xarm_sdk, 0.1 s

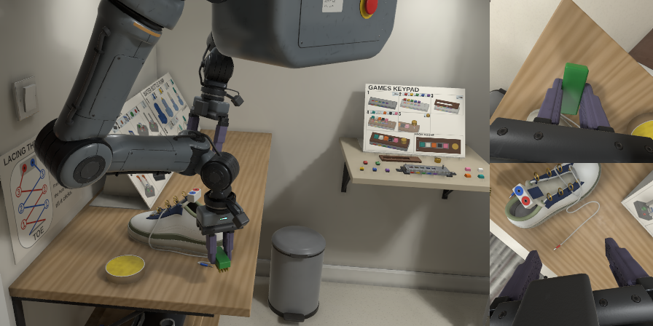R 402 -98 239, -3 26 -97, 100 9 0, 94. L 149 55 69, 0 0 -100, 36 93 -1, 27. Base. Camera -542 642 648, 68 -64 -36, -68 -73 3
right.set_servo_cartesian([401.7, -97.6, 239.3, -179.9, -15.1, 95.4])
right.set_gripper_position(850)
left.set_servo_cartesian([148.5, 54.6, 69.3, -179.7, 0.0, 159.0])
left.set_gripper_position(244)
base.move(0.0, 0.0, 0.0)

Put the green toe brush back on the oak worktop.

right.set_servo_cartesian([402.0, -97.4, 239.3, -180.0, -15.1, 95.4])
left.set_servo_cartesian([130.7, 47.5, 45.7, -180.1, 0.3, 160.9])
left.set_gripper_position(1)
base.move(-0.1, -0.2, 0.0)
